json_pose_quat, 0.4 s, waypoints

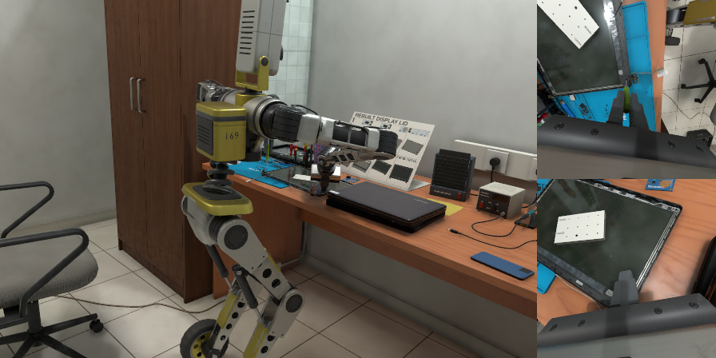R 407 46 772, 37 50 -78, 79 -61 -2, 0. L 301 317 871, -1 3 -100, -99 16 1, 10. Base. Camera -671 -1324 1320, 49 82 -29, 86 -50 4
{"right": {"position": [0.407, 0.046, 0.772], "rotation": [0.154, -0.848, -0.411, -0.296], "gripper": 0.000}, "left": {"position": [0.301, 0.317, 0.871], "rotation": [0.006, -0.649, 0.760, 0.013], "gripper": 0.010}, "base": [0.000, 0.000, 0.000]}

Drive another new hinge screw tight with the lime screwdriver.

{"right": {"position": [0.407, 0.047, 0.770], "rotation": [0.154, -0.849, -0.411, -0.294]}, "left": {"position": [0.301, 0.317, 0.867], "rotation": [0.009, -0.857, 0.515, 0.009], "gripper": 0.000}}
